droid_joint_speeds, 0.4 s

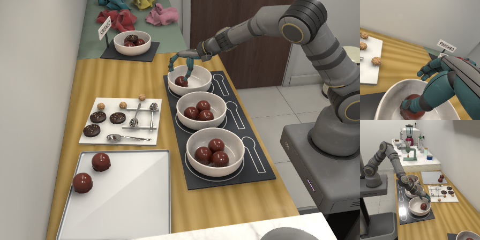R joints 14 36 -45 103 105 35 -80, 468 -370 83, 38 6 -92, 67 -70 23, 53, tips 13 6 104, 17 72 105, 3 72 105. Torso joints 488. Base. Camera 625 615 697, -13 -76 -64, -99 16 0

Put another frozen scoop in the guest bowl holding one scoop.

[-0.39, -0.03, 0.13, -0.11, -0.31, -0.23, 0.17, 0.28, 0.000, -0.006, 0.000, 0.000, 0.008, 0.000, 0.000, 0.008, 0.000, 0.000, 0.000, 0.000, 0.000]
